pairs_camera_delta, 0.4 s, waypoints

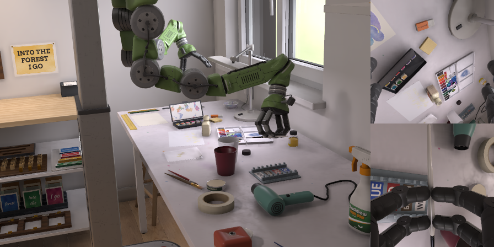R 291 50 1613, -16 98 -15, -85 -22 -48, 0, tips 20 -9 130, 18 7 131, -18 7 131, -18 -10 131. L 56 -261 2414, 44 90 -6, 82 -43 -38, 126, tips 18 74 147, 18 -74 147, -18 -74 147, -18 74 147. Base. Camera 649, -5 -96 -27

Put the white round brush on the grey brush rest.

R: position x=-28 y=+74 z=+26 rotation rx=+13.3 ry=+10.1 rz=+7.1 thumb thumb_x=-1 thumb_y=+20 thumb_z=-16 index index_x=+1 index_y=-29 index_z=-25 middle middle_x=+1 middle_y=-29 middle_z=-26 ring ring_x=+1 ring_y=+29 ring_z=-22 | L: position x=+0 y=+0 z=+0 rotation rx=+0.1 ry=+0.5 rz=+0.1 | base forward=+0 left=+0 turn_left=+0.0
